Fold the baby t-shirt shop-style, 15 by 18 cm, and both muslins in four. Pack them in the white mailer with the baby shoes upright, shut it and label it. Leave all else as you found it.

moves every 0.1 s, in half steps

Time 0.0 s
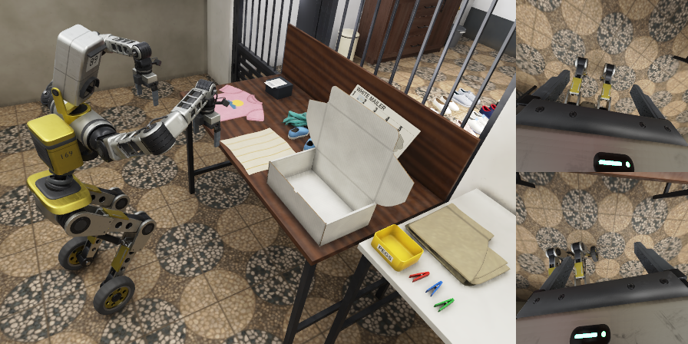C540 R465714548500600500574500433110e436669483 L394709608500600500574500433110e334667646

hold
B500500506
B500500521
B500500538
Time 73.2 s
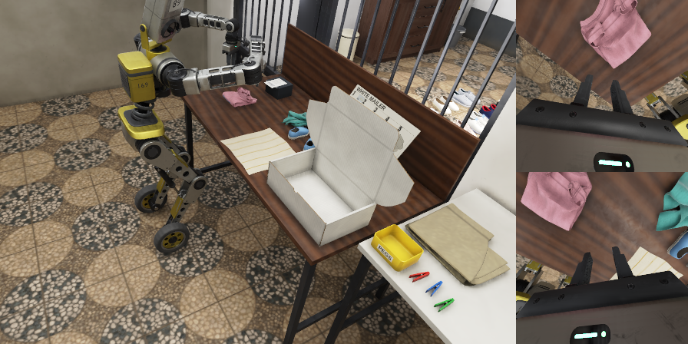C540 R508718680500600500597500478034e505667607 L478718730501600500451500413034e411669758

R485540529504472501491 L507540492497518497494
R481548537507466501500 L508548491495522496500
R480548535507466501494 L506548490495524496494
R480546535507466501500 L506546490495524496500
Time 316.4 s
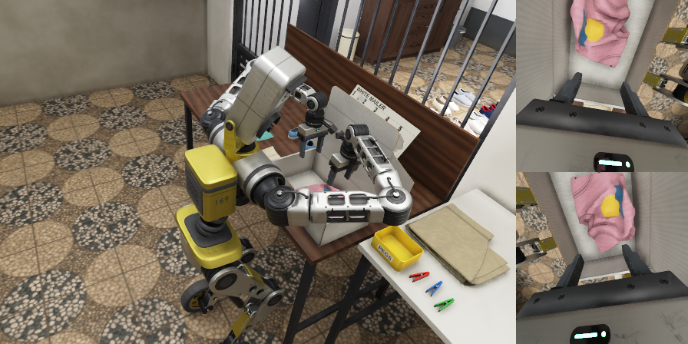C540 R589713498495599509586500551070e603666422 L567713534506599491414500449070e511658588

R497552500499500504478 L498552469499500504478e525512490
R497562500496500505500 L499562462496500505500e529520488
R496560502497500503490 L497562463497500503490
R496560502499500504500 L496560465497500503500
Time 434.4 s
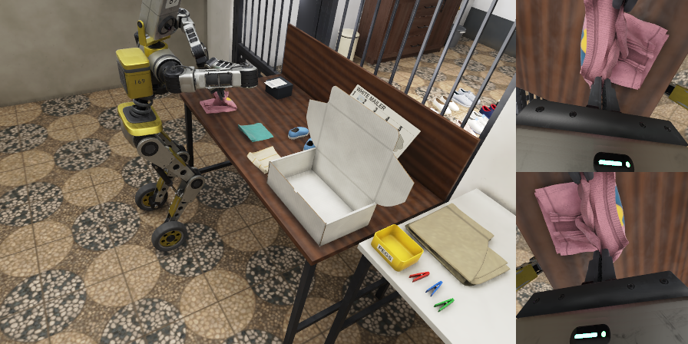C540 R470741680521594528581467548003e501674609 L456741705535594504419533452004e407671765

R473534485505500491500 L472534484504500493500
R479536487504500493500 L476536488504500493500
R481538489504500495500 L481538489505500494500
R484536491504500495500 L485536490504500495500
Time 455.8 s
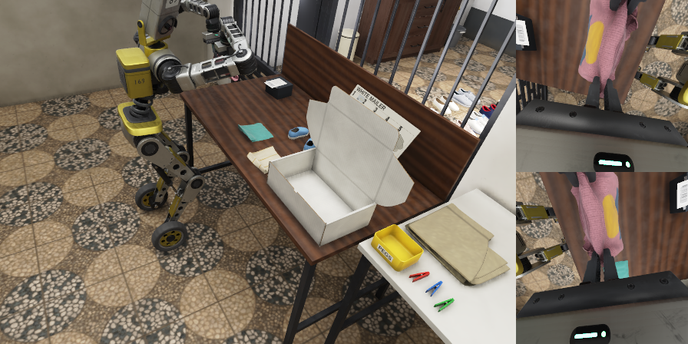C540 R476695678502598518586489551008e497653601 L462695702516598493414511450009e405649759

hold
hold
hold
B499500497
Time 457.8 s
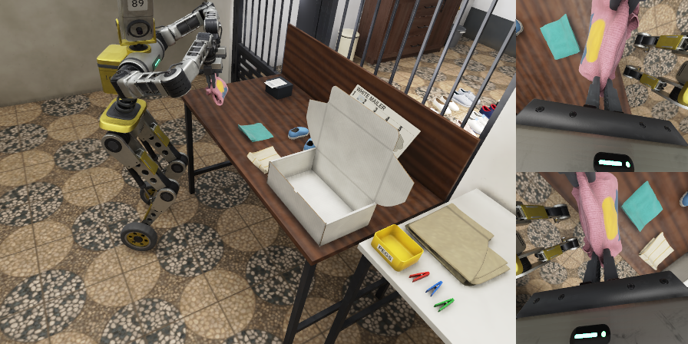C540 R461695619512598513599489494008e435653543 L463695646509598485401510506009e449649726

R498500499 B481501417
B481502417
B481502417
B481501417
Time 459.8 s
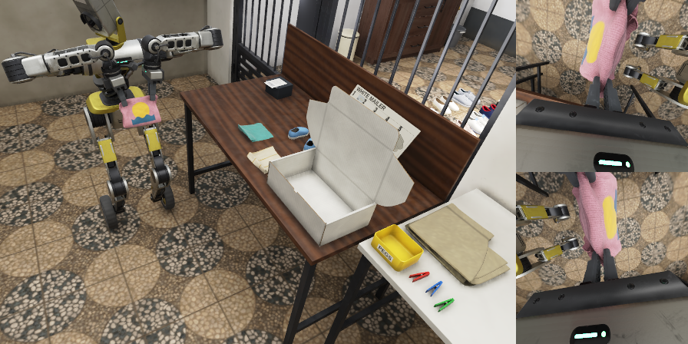C540 R381695570518598498553489416007e304653547 L404695584494598484448511585009e460649642

hold
B503500500
B508500500
B514500500
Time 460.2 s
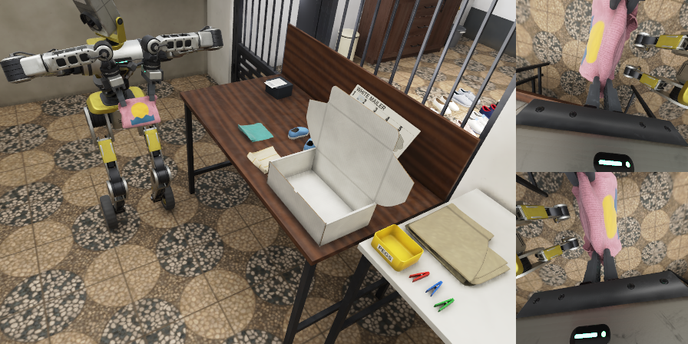C540 R381695569518598498552489415007e304653546 L404695584494598484448511585009e461649641

B520500500
B526500500
B532500500
B537500500
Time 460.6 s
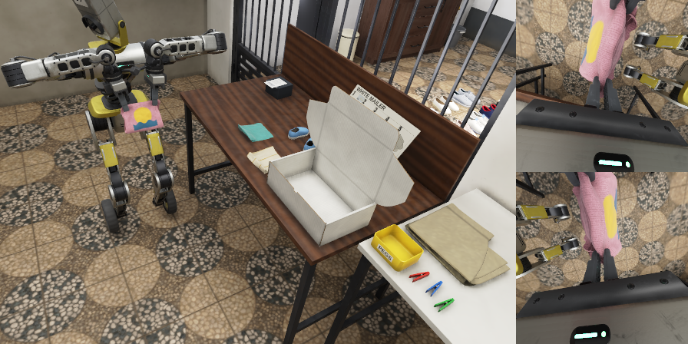C540 R386695559518598498552489415007e310653537 L410695574494598484448511585009e467649631

B542500500
B547500500
B551500501
B555500501
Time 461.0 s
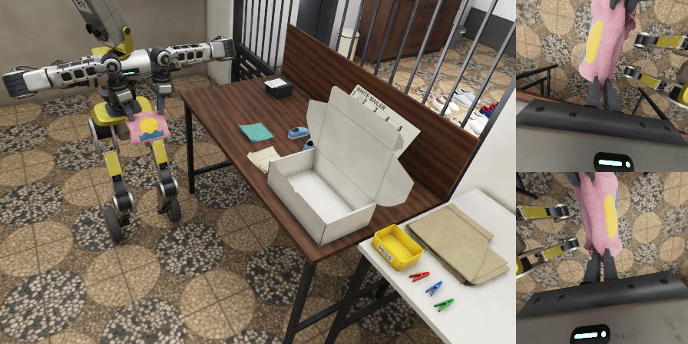C540 R397695542518598498552489415007e320653519 L420695556494598484448511585009e477649614

B559500500
B562500500
B565500501
B567500501
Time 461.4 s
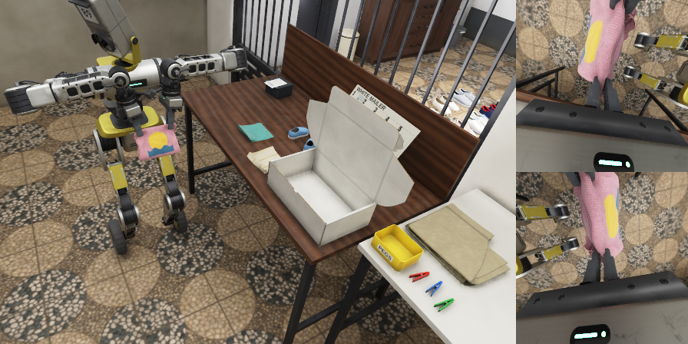C540 R411695518518598498552489415007e334653496 L434695533494598484448511585009e491649590

B570500500
B571500500
B572500501
B573500501
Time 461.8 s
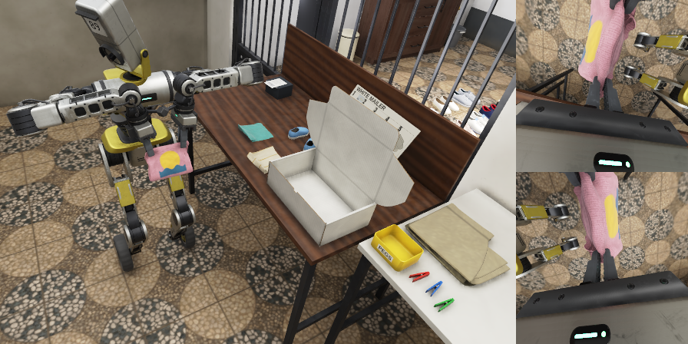C540 R426695491518598498552489416007e350653469 L450695506494598484448511585009e506649564

B573500500
B572500500
B571500501
B570500501
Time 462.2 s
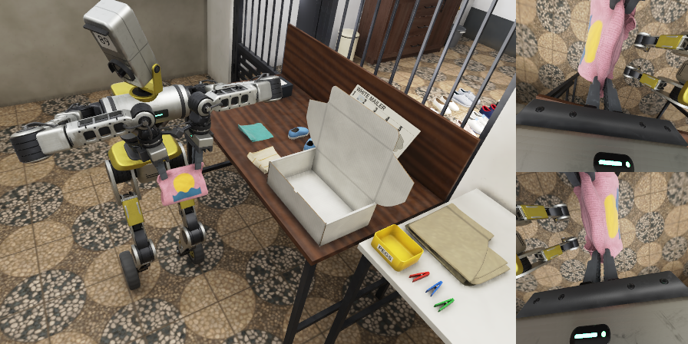C540 R443695464518598498553489416007e366653441 L466695479494598484448511585009e523649536

B569500500
R500500500 B566500500
B563500500
B560500501
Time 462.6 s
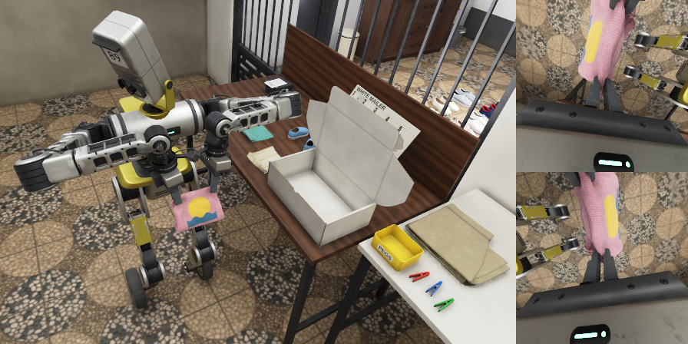C540 R458695439518598498553489416007e381653416 L481695453494598484448510585009e537649511

B557500501
B553500500
B548500500
B543500500
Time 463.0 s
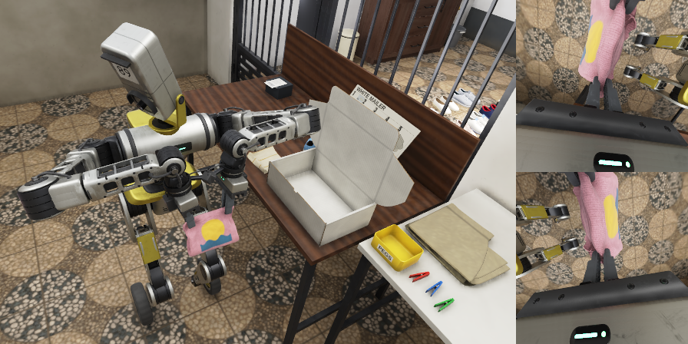C540 R470695418518598498553489416007e393653395 L494695433494598484447510584009e549649491

B538500500
B533500500
B528500501
B523500501
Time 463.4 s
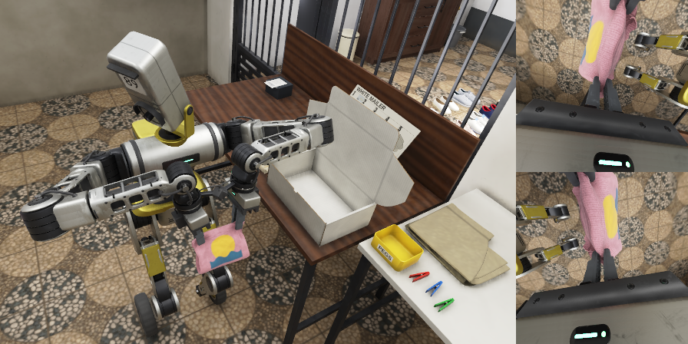C540 R478695405518598498553489416007e401653382 L501695420494598484447510584009e557649478

B517500500
B510500500
B504500500
B501500502
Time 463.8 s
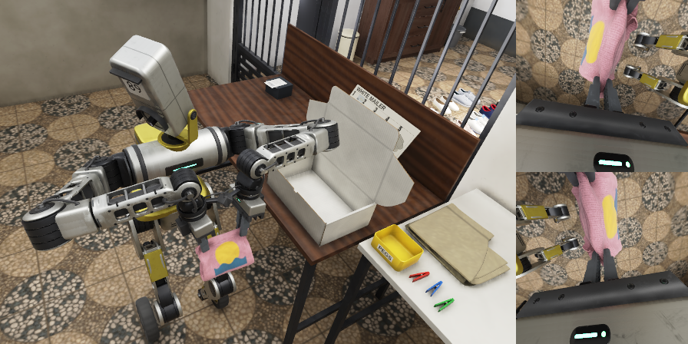C540 R480695401518598498553489416007e404653378 L504695416494598484447510584009e560649474

B502500508
B504500515
L501500498 B506500522
B507500529
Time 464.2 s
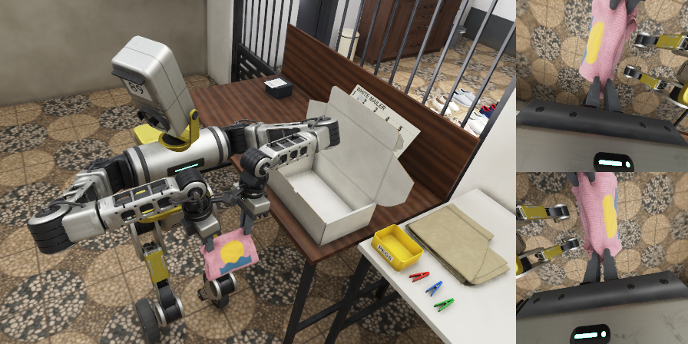C540 R483695401518598499555489418007e409653375 L507695417494598483445511583009e561649477

R502500501 L502500501 B508500536
B510501542
L502500501500500500500 B511501548
B512501553
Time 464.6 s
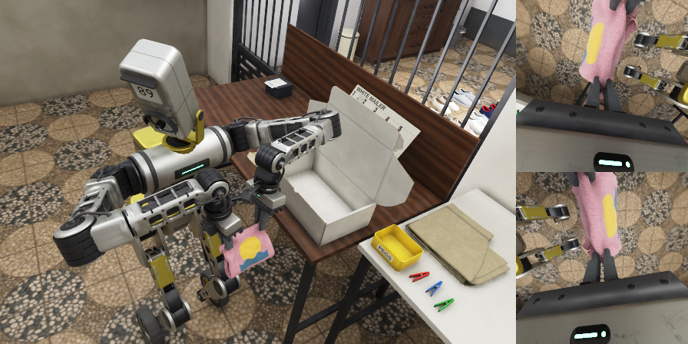C540 R498695404518598501566489426007e426653368 L518695422496598483434511574009e564649489

B513500558
B515501563
B516501567
B516501571
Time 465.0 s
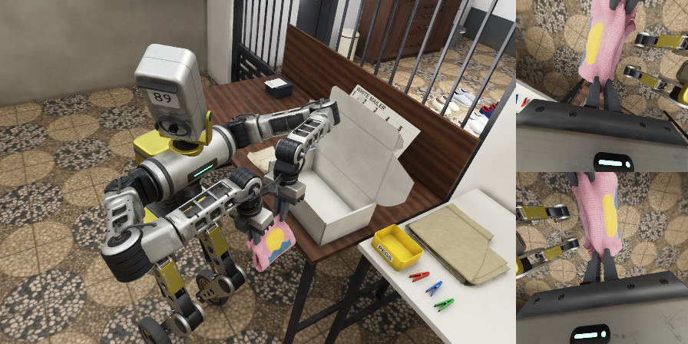C540 R516695410517598504579489440007e453653362 L533695432500598483421511561009e565649506

L502500501500498500500 B517501575
R500500500500498500500 B518501578
R502500501 B518501580
B519502581
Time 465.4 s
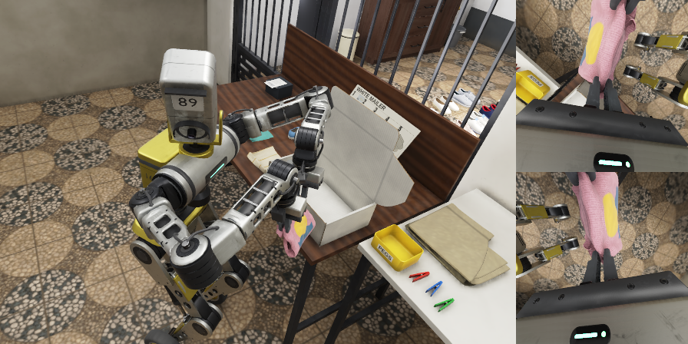C540 R534695421516598508590489458007e487653361 L546695446503598483410511543009e561649528

B519502582
B519501583
B519501584
B519502583
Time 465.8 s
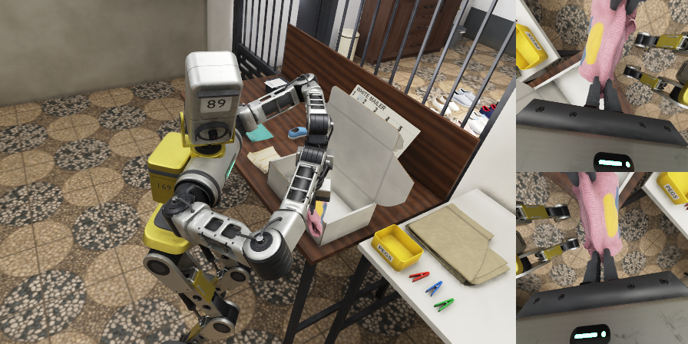C540 R553695439513598512598489482007e522653369 L558695466508598484402511519009e553649549

B519502582
B518501580
B518501578
B517501575
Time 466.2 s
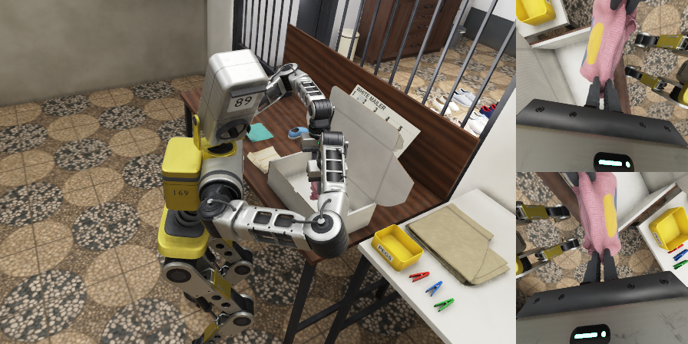C540 R567695464509598515599489509007e554653385 L565695492512598487401511491009e539649568

B516501571
B515501567
B515501563
B514501559
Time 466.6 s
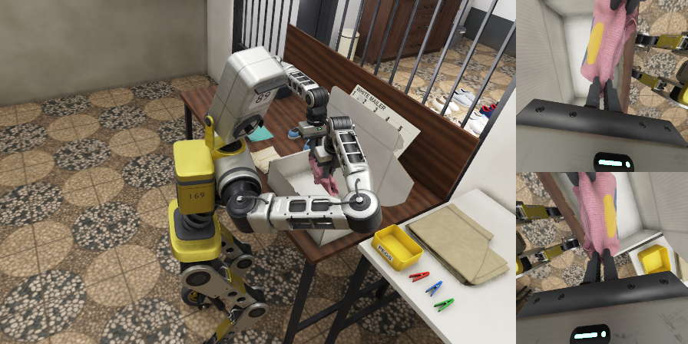C540 R574695485506598517595489530007e577653405 L566695511514598490405511471009e524649580

B512501554
B511500548
B510500542
R501500498 L501500498 B508500535
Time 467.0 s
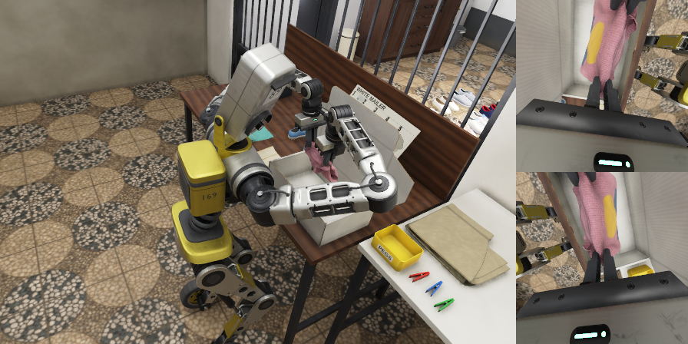C540 R575695498504598517590489542007e590653421 L564695524516598492410511458008e512649587

R501500498 B506500529
B505500523
L500500497 B504500516
R501500498 L501500498 B502500509
